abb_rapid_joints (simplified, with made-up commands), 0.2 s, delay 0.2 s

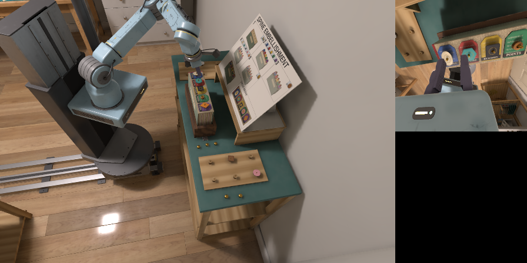R joints -66 67 -108 114 -66 -113 -42, 510 110 1008, 24 12 -96, 46 -89 1, 30. Torso joints 461. Base. Camera 699 -619 1670, -13 54 -83, 96 29 4
MoveAbsJ [-66.1,66.7,-107.7,113.7,-66.1,-112.9,-42.1], v10, fine, tool0;
g_MoveTo 29.9;
Set_torso [461.4];
Set_base [0.0,0.0,0.0];

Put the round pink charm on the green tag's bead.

MoveAbsJ [-52.4,65.1,-102.8,104.6,-61.5,-112.1,-45.0], v300, fine, tool0;
g_MoveTo 39.9;
Set_base [-0.1,-0.1,0.0];
